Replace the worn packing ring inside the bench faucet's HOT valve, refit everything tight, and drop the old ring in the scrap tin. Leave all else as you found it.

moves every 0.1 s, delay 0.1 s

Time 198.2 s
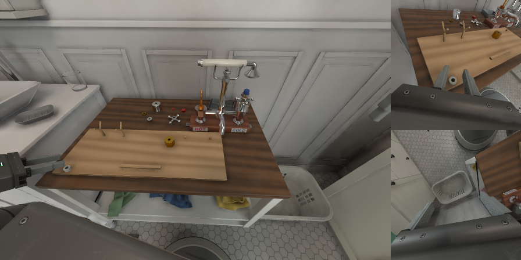C544 R614549312500600500404500527110e620483250 L384602321552553567579500439033e359589218 E516544

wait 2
L500500500
hold
L500501500
L500505500
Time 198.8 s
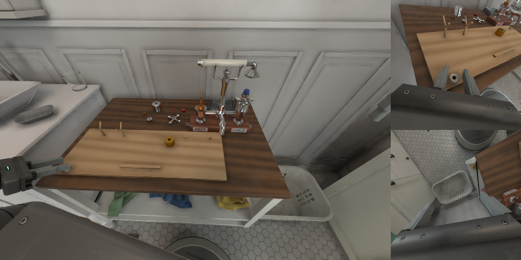C544 R614549312500600500404500527110e620483250 L384604321551553568580500440033e360590218 E516544

L500509499
L500512499
L499512499
hold
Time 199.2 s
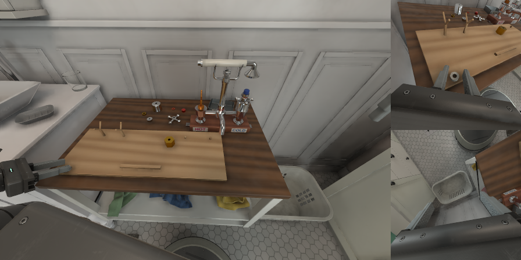C544 R614549312500600500404500527110e620483250 L385606321551553568580500440033e360591217 E516544

L500503500
hold
L500500500500500500476
hold
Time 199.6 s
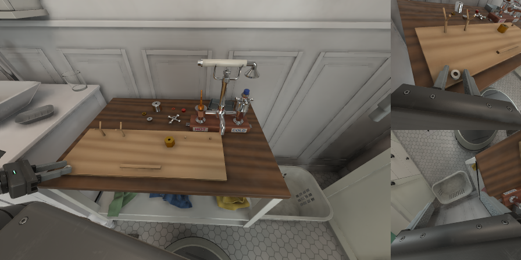C544 R614549312500600500404500527110e620483250 L384608321551553568580500440033e361592217 E516544

hold
hold
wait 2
L500494500
L501486500500501500500
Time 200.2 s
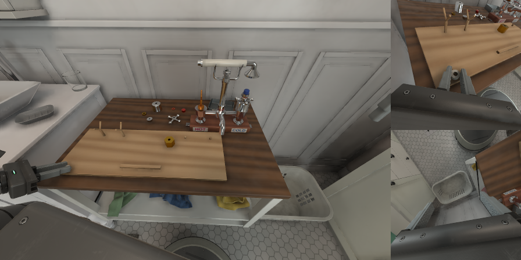C544 R614549312500600500404500527110e620483250 L384608321551553568580500440021e361592217 E516544

L502471500500503500500e489485508
L503459501500505500500e484479513
L505450502500507500500e480465513
L509445504500509500500e479457514
